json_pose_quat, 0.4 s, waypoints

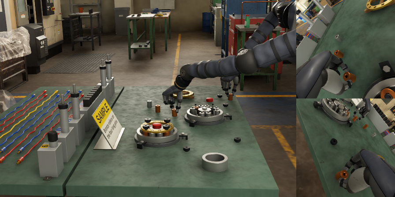R 286 -430 885, 0 0 -100, 87 50 0, 9, tips 15 29 124, 16 62 125, 6 44 71, -10 40 63, -21 39 56. L 603 -193 885, 0 1 -100, -64 77 0, 8, tips 14 -29 124, 19 -60 126, 6 -44 69, -10 -40 61, -21 -40 55. Base. Camera 753 1590 1435, -2 -96 -27, -100 2 -3
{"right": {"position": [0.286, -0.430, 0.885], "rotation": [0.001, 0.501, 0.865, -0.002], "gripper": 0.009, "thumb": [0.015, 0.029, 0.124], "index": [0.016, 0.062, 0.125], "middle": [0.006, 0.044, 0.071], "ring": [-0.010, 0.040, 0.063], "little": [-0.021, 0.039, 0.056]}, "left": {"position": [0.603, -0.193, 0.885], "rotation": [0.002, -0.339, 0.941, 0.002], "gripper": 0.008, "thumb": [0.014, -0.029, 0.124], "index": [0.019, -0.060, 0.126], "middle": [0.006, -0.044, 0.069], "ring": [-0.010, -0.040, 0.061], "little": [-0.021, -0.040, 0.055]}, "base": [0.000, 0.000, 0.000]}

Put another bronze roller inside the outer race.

{"right": {"position": [0.286, -0.430, 0.934], "gripper": 0.000, "thumb": [0.018, 0.051, 0.117], "index": [0.020, 0.040, 0.117], "middle": [0.006, 0.044, 0.066], "ring": [-0.010, 0.041, 0.058], "little": [-0.021, 0.040, 0.053]}, "left": {"position": [0.595, -0.187, 0.939], "rotation": [0.000, -0.286, 0.958, -0.002], "gripper": 0.000, "thumb": [0.019, -0.052, 0.116], "index": [0.020, -0.037, 0.116], "middle": [0.006, -0.044, 0.065], "ring": [-0.010, -0.041, 0.057], "little": [-0.021, -0.041, 0.052]}}
